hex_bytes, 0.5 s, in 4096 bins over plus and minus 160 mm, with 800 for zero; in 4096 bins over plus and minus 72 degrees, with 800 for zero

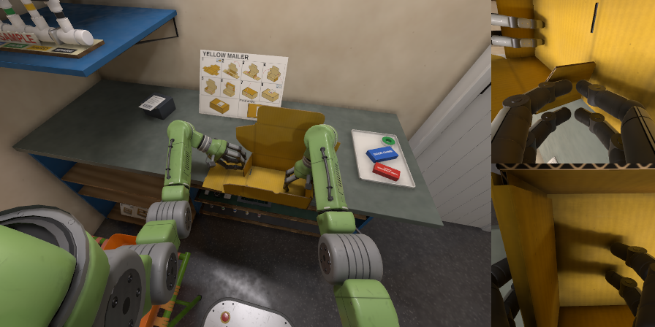R 208 646 424, -2 100 1, -98 -2 21, 79, tips 18 -46 146, 18 49 147, -18 47 146, -18 -46 147. L -15 615 521, 82 58 -5, -58 82 4, 3, tips 19 10 147, 18 -9 146, -18 -10 147, -18 10 146. Base. Head 14 50. Camera 1463, 0 77 64, 100 0 0

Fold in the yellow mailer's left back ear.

8008008008008008005688008008008007D880B800800800800800800992669A408048AA876F5F8008008008007F28098007F2804800800800800800800800800
